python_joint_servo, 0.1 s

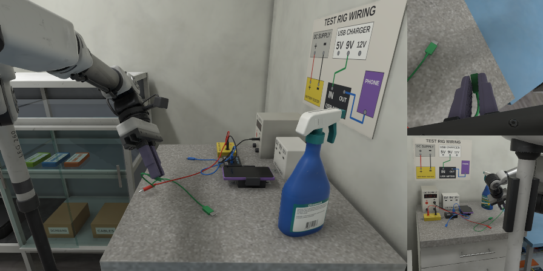R joints 51 114 -94 145 -105 100 100, 603 -4 120, 44 -48 -76, -21 -88 43, 11. Torso joints 664. Base. Camera 737 -463 373, -6 94 -34, 100 6 0
arm.servo_j([0.889, 1.987, -1.644, 2.528, -1.832, 1.741, 1.739])
arm.gripper.move(0.011)
torso.move(0.664)
base.move(0.000, 0.000, 0.000)

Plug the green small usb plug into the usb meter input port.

arm.servo_j([0.807, 2.018, -1.603, 2.558, -1.775, 1.728, 1.494])
arm.gripper.move(0.000)
